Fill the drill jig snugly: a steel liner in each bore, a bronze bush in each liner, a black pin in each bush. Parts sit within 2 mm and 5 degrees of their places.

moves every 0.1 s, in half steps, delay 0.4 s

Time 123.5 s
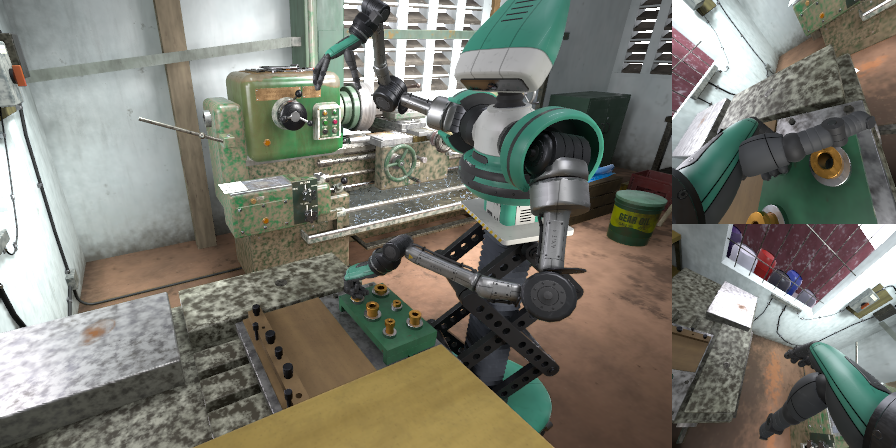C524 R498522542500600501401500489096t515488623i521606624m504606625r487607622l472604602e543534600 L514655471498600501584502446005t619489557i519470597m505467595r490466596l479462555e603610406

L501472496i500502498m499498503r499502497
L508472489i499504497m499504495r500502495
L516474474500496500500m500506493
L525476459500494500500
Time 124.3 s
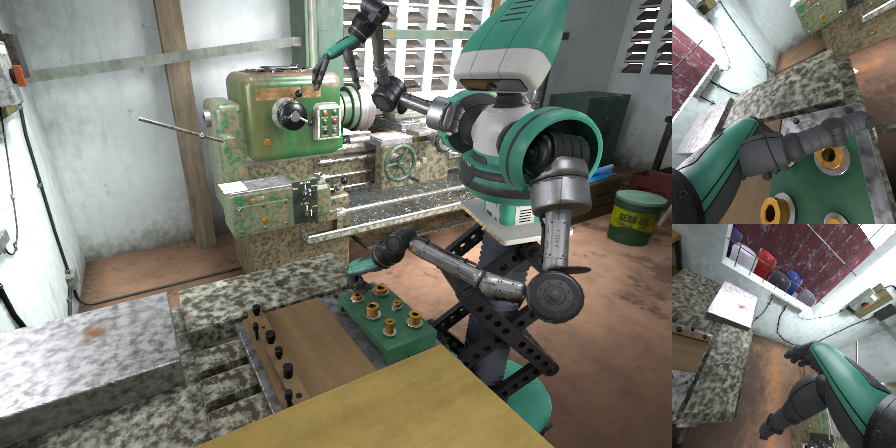C524 R498522542500600501401500489096t515488623i521606624m504606625r487607622l472604602e543534600 L516648467500600501585501448008t619489557i519468598m505464598r490466597l479462555e603608403

L516514474498496499500
L508522486
L502526494
L501528498
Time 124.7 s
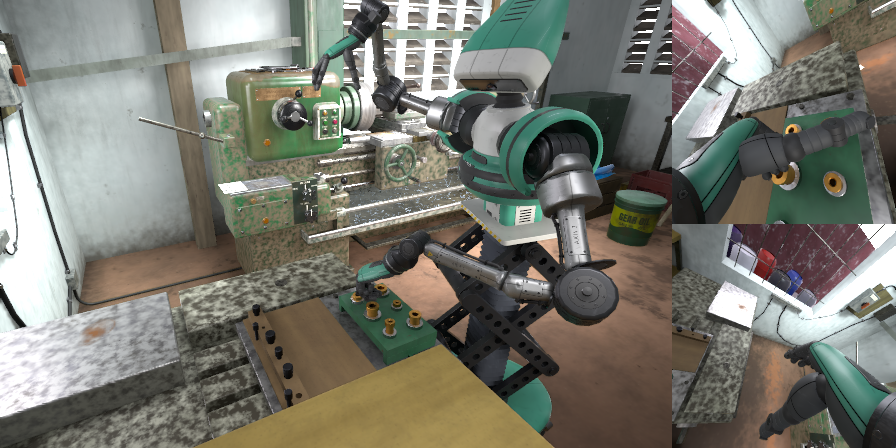C524 R498522542500600501401500489096t515488623i521606624m504606625r487607622l472604602e543534600 L522647456500600501588501452007t619489557i519468598m506465596r491466597l479462555e611601395

L502528501
L502536501m499500500r500500501
L502538501i501498503m499501501r500499502
L502534501i501497504m499501501r499498503
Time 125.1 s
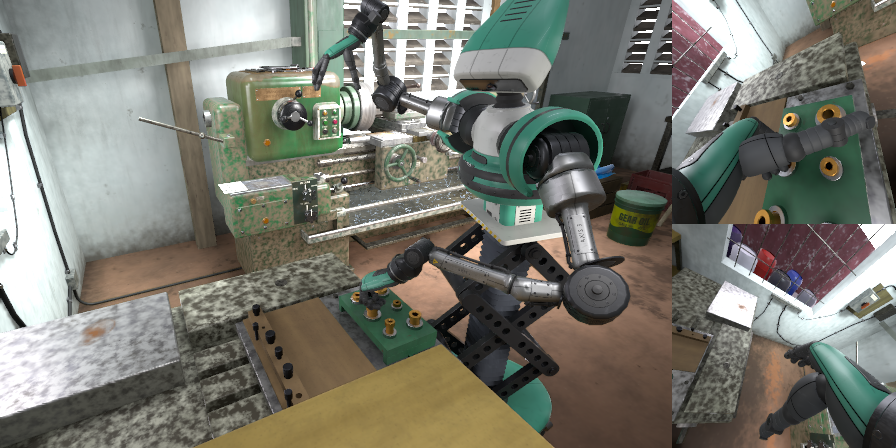C524 R498522542500600501401500489096t515488623i521606624m504606625r487607622l472604602e543534600 L523651453500600501588500453007t619489557i519469597m506465596r491466597l479462555e615599393

Li501496505m499500502r499496505
Li500494507m500499503r499494507
Li500493508m501497504r499492509
Li500491509m502497505r499491509
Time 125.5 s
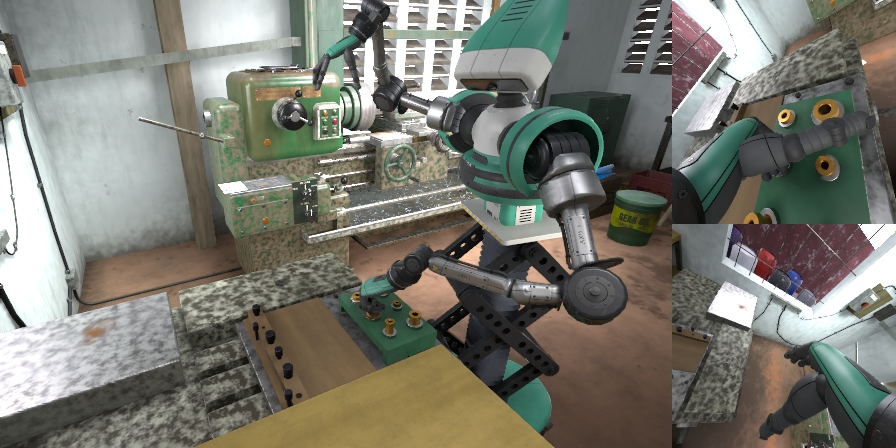C524 R498522542500600501401500489096t515488623i521606624m504606625r487607622l472604602e543534600 L523655454499600500588501453006t619489557i520470596m505467595r491468595l479462555e615601395

L504524498i500491509m502496505r499490509
L504522498i500491508
L504504498m499498503
L503484495i502495504m498500501r498496504
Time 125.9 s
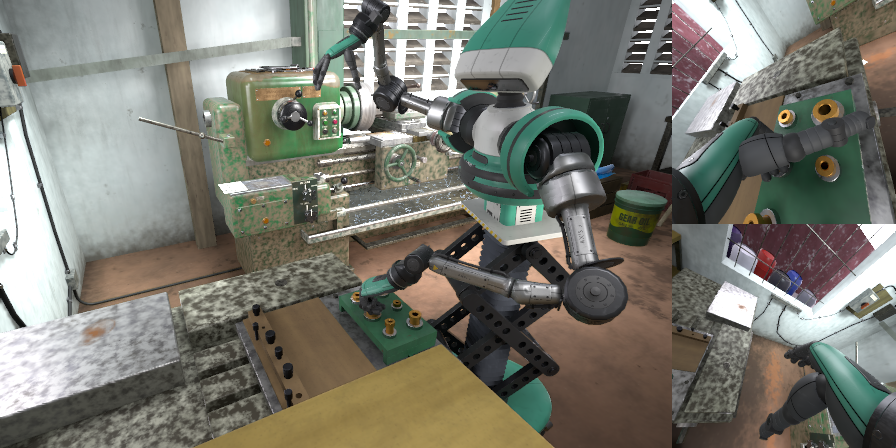C524 R499522542500600501401500489096t515488623i521606624m504606625r487607622l472604602e543534600 L523655454498600500588501453006t619489557i520469597m505466596r489467597l479462555e615601395

L502472494i501502497m498503498r499501500
L503466492501498498500i500506494m499503496r501507494
L512468479501496498500i500506494m500502497r500506494
L521472464500494500500
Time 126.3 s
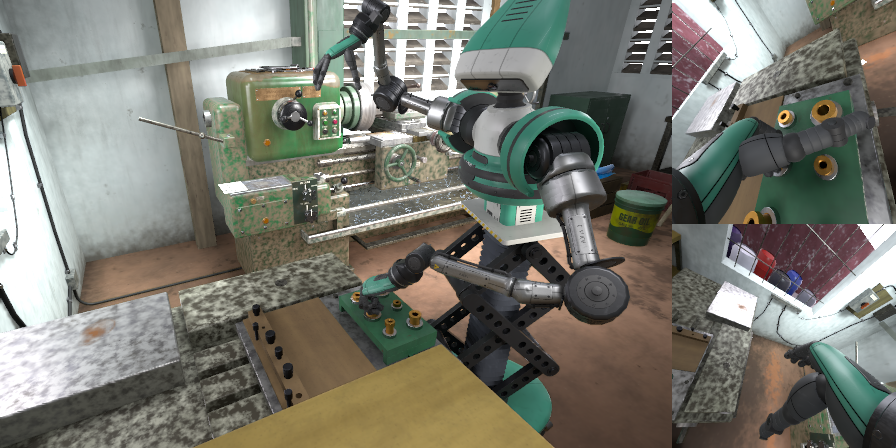C524 R498522542500600500401500489096t515488623i521606624m504606625r487607622l472604602e543534600 L524654454499600500588501453012t619489557i519461605m506463599r491461602l479462555e615601394

L527480448500492500500
L530490441500492500500
L529500442501492498500
L525508451501492498500
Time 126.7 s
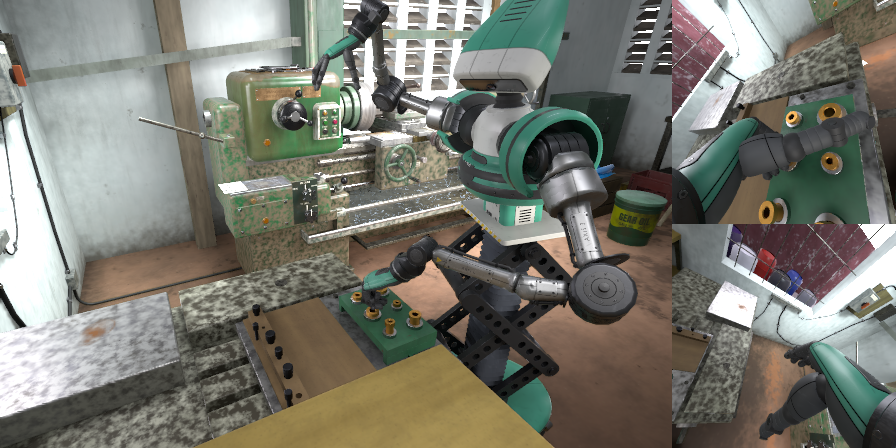C524 R498522542500600501401500489096t515488623i521606624m504606625r487607622l472604602e543534600 L525648450500600500589500455007t619489557i520467599m505466596r490466598l479462555e616598391

L517512470
L508514486
L502518497
L500524500
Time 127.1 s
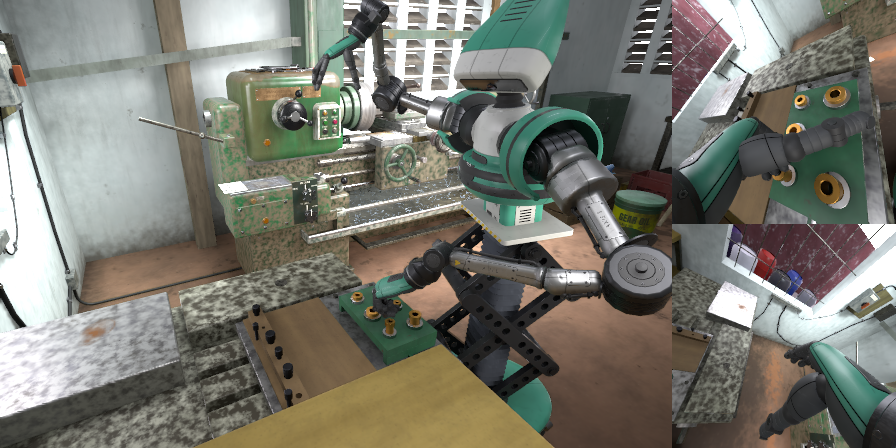C524 R498522542500600501401500489096t515488623i521606624m504606625r487607622l472604602e543534600 L531647439500600501592500460007t619489557i520468598m505466596r490466597l479462555e623585384

L500526500
L501528498m500498502r501500500
L503524500m500497505
L504518501m500496507
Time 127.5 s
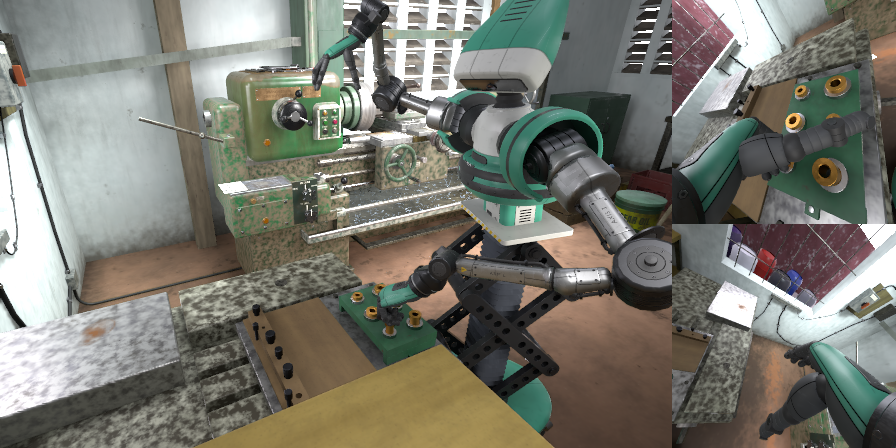C524 R498522542500600501401500489096t515488623i521606624m504606625r487607622l472604602e543534600 L533650436500600501592500462007t619489557i520468598m505467595r490466597l479462555e625581382

Lm500494509r501499501
Lm500493510r500499501
Lm500492510
Lr499500500
